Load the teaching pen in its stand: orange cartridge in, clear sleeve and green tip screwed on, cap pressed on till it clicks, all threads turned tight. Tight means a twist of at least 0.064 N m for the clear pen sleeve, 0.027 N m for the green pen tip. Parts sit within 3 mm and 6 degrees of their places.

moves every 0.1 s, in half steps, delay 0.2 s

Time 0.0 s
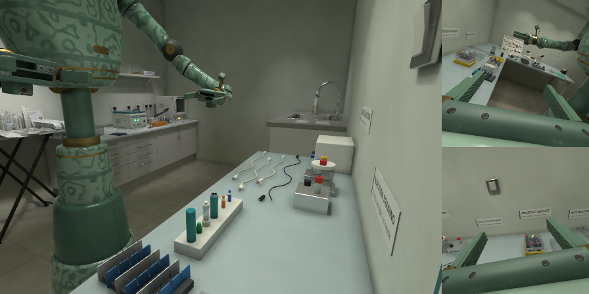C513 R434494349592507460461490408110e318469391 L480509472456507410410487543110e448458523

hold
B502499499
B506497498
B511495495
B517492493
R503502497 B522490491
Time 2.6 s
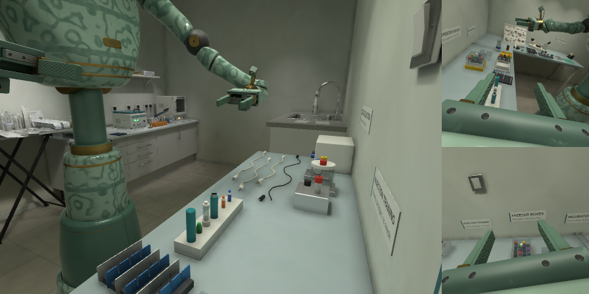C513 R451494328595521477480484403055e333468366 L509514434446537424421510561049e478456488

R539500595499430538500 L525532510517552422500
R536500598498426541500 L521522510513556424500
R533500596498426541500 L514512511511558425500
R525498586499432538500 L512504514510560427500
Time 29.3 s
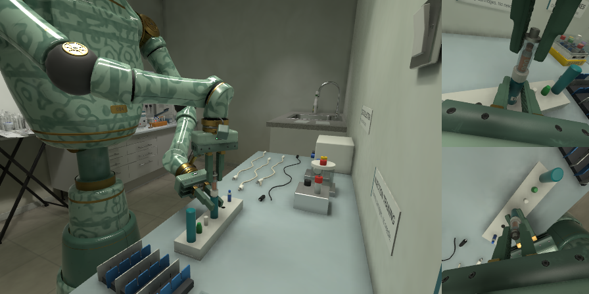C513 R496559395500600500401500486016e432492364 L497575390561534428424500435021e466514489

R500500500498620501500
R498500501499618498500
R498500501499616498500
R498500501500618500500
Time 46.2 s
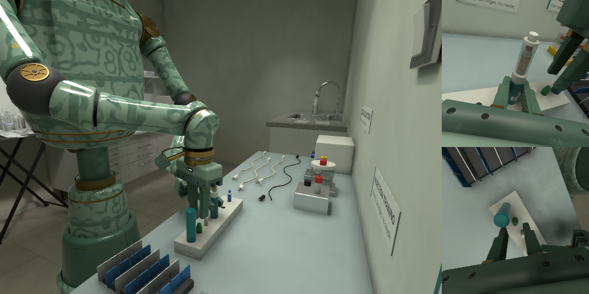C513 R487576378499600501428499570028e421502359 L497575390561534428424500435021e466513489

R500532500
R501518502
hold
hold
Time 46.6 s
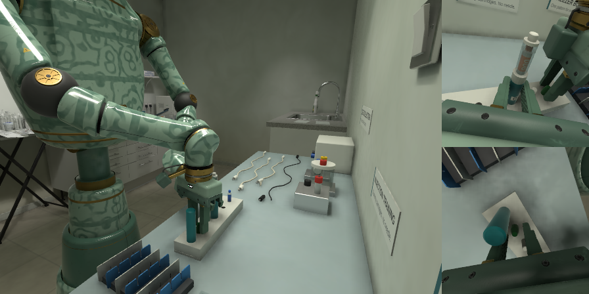C513 R488584378500600501428499569028e422502363 L497575390561534428424500435021e466513489

hold
R498498501500500500485
hold
R499500498
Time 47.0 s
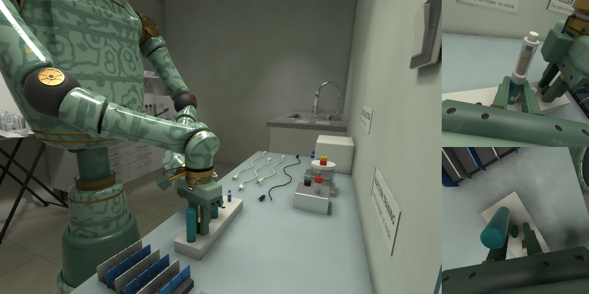C513 R488584378500600501428499569026e422502363 L497575390561534428424500435021e466513489

R499500498500500500497
hold
hold
R500494500
R500470500
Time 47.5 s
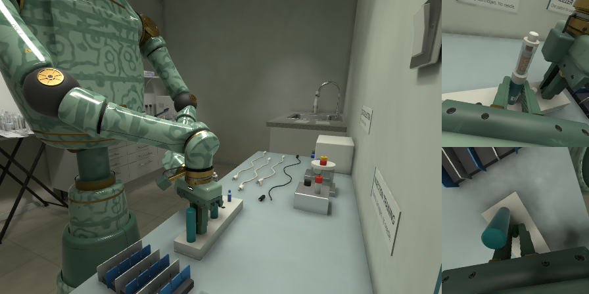C513 R487584378500600501428499569014e422502362 L497575390561534428424500435021e466513489

R500444500500498500500
R500424500500490500500
R500416500500478500500
R500426500500446500500
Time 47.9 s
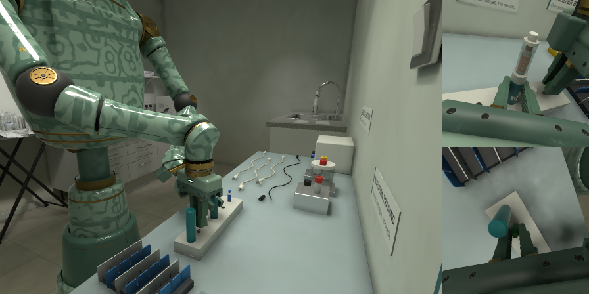C513 R487576377500600501427500568014e420501357 L497575390561534428424500435021e466513489

R498440501501414502500
R498444501501400502500
R500446500500396500500
R504452507500398500500
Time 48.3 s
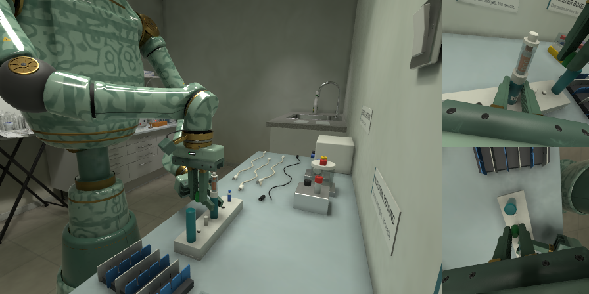C513 R487559377500600501401500517014e420497350 L497575390561534428424500435021e466513489

R507462514501398502500
R508474521501398502500
R510486524500398500500
R514496531500396500500
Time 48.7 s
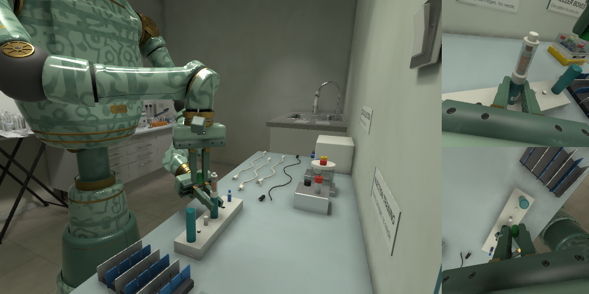C513 R489551379500600501413500451014e423493349 L497575390561534428424500435021e466513489

R515500535500398500500
R516500537499398498500
R518502536501398497500
R519504537502398499500
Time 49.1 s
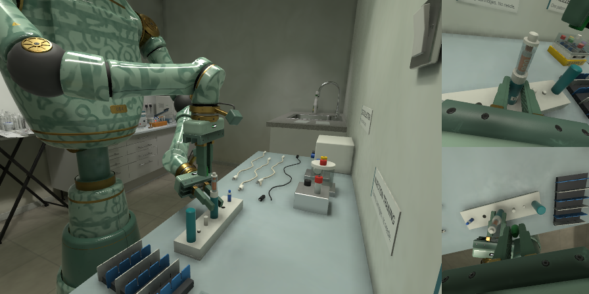C513 R492550387500600500483500401014e428492354 L497575390561534428424500435021e466513489

R516502537500402500500
R512500528500424500500
R507500519500450500500
R503500510501474497500
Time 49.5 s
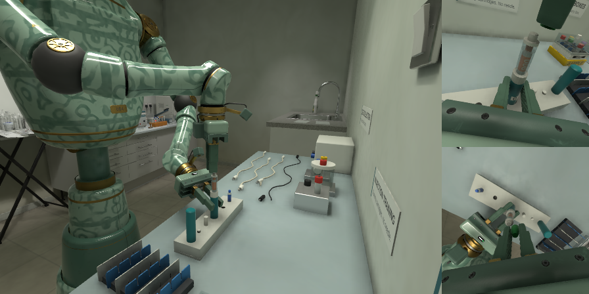C513 R496551395500600501550501414014e432491361 L497575390561534428424500435021e466513489

hold
R500500500500500500500
hold
hold
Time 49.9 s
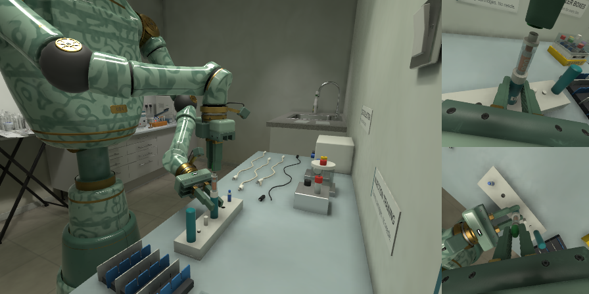C513 R496551396501600501560500420014e432491361 L497575390561534428424500435021e466513489

hold
R497502499
R496506497
R498508496
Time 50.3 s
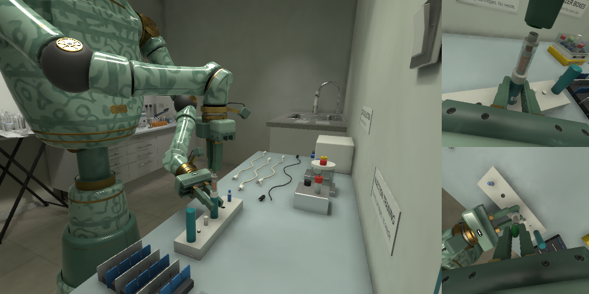C513 R496551396500600501560500420014e432491361 L497575390561534428424500435021e466513489

R499508498
R498508501
R498508501
R500498500
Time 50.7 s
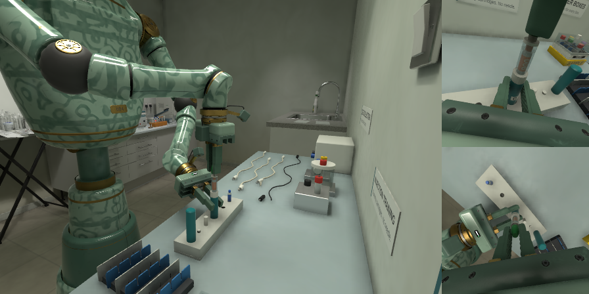C513 R496553395500600501560500420014e432491362 L497575390561534428424500435021e466513489

hold
hold
hold
hold
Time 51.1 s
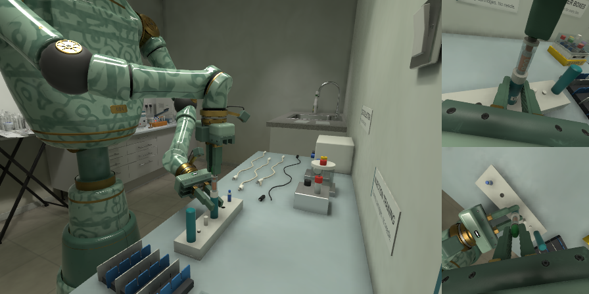C513 R496553395500600501560501420014e432491362 L497575390561534428424500435021e466513489

hold
R498500501498548501500
R498500501498598501500
R500500500500616500500
R500500500500618500500
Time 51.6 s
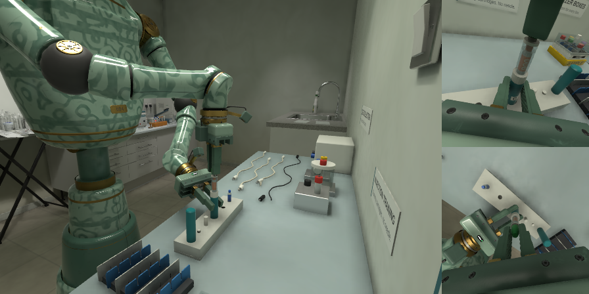C513 R496553395500600500527500404014e432492362 L497575390561534428424500435021e466513489

R500500500500620500500
R497500499497618499500
R497500499497618499500
R499500498500618500500
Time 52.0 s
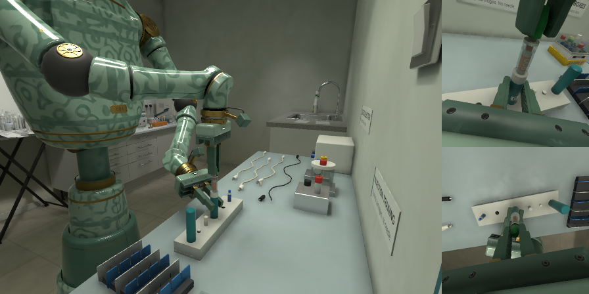C513 R496553395500600500433500426014e431493363 L497575390561534428424500435021e466513489

R499500498500618500500
R499500498498618501500
R498500501498618501500
R498500501500618500500
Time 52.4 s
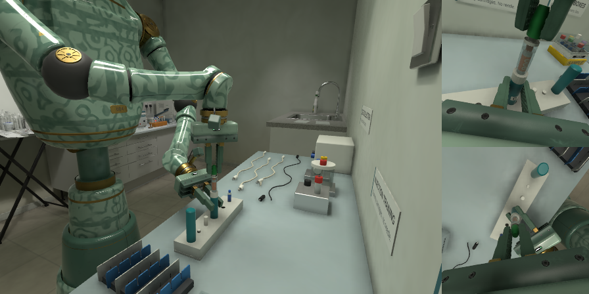C513 R496553395500600501400500495014e431494364 L497575390561534428424501435021e466513488

R498500501500616500500
R498500501498618501500
R498500501498618501500
R498500501500618500500
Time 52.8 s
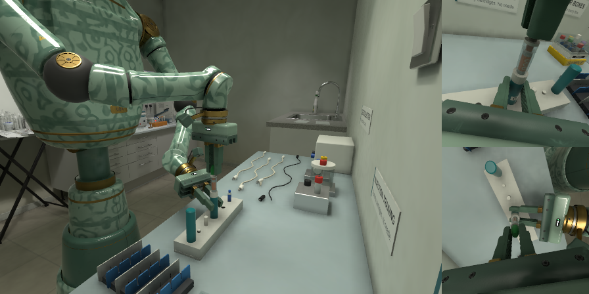C513 R496553395500600500443500582014e430496366 L497575390561534428424500435021e465514489

R497500499500618500500
R497500499500618500500
R498500501498616501500
R498500501498616501500
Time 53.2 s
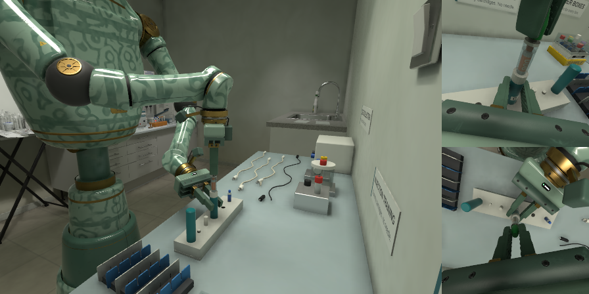C513 R496553395500600501518499598014e429498368 L496575390561534428424501435021e465514489

R498500501499618498500
R498500501499610498500
R498500501500568500500
hold
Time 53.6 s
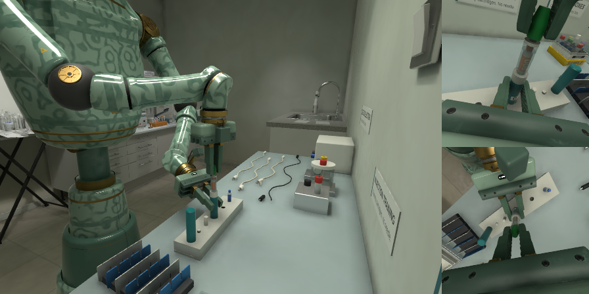C513 R496553395500600500587499550014e428500371 L497575391561534428424500435021e465514489

hold
R498500501500500500500
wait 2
R500500500501478502510
R500500500501452502500
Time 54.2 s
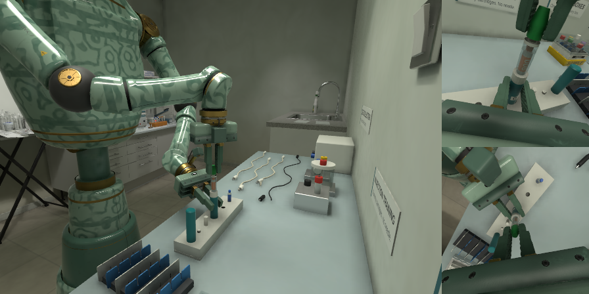C513 R496553395501600500591499540014e427500372 L497575391561534428424500435021e465514489

R500500500500422500500
R500500500500398500500
R500498500500390500500
R500498500500388500500
